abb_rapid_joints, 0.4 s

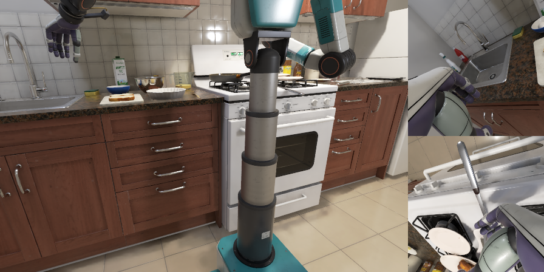R joints -15 18 -8 136 -33 -92 -116, 351 -359 1072, 59 -81 -1, 6 5 -100, 73, tips 15 4 122, 21 93 122, 4 91 123, -12 91 119, -28 91 104. L joints 78 131 -108 119 28 -24 70, 216 637 1115, 20 15 -97, -78 -58 -25, 50, tips 15 -15 122, 21 -80 123, 4 -80 123, -12 -81 119, -28 -82 106. Torso joints 592. Camera -666 468 1075, 89 -31 -32, -34 -94 -3
T_ROB_R: MoveAbsJ [-15.3,17.8,-8.3,135.9,-32.5,-92.2,-116.4], vmax, fine, tool0;
T_ROB_R: g_MoveTo 72.8;
T_ROB_R: Set_thumb [15.1,3.9,122.2];
T_ROB_R: Set_index [21.0,92.7,122.1];
T_ROB_R: Set_middle [4.0,90.6,122.9];
T_ROB_R: Set_ring [-12.3,91.1,119.5];
T_ROB_R: Set_little [-27.7,90.9,103.6];
T_ROB_L: MoveAbsJ [77.6,131.3,-107.5,119.4,28.1,-23.6,69.5], vmax, fine, tool0;
T_ROB_L: g_MoveTo 49.6;
T_ROB_L: Set_thumb [14.9,-15.1,121.5];
T_ROB_L: Set_index [21.3,-79.8,122.7];
T_ROB_L: Set_middle [4.4,-79.5,123.0];
T_ROB_L: Set_ring [-12.3,-80.6,119.3];
T_ROB_L: Set_little [-27.9,-82.2,106.3];
Set_torso [591.7];

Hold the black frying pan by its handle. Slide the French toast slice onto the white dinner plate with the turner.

T_ROB_R: MoveAbsJ [-15.5,14.6,-9.8,134.1,-38.4,-94.8,-112.8], vmax, fine, tool0;
T_ROB_R: g_MoveTo 45.3;
T_ROB_R: Set_thumb [15.2,16.1,122.2];
T_ROB_R: Set_index [21.0,75.6,122.9];
T_ROB_R: Set_middle [4.0,72.7,123.0];
T_ROB_R: Set_ring [-12.3,73.1,119.5];
T_ROB_R: Set_little [-27.5,76.2,107.5];
T_ROB_L: MoveAbsJ [72.6,124.1,-100.1,125.0,30.8,-24.5,66.4], vmax, fine, tool0;
T_ROB_L: g_MoveTo 50.3;
T_ROB_L: Set_thumb [14.9,-15.1,121.3];
T_ROB_L: Set_index [21.4,-80.2,122.7];
T_ROB_L: Set_middle [4.4,-79.3,122.9];
T_ROB_L: Set_ring [-12.4,-81.3,119.3];
T_ROB_L: Set_little [-28.2,-81.5,106.4];
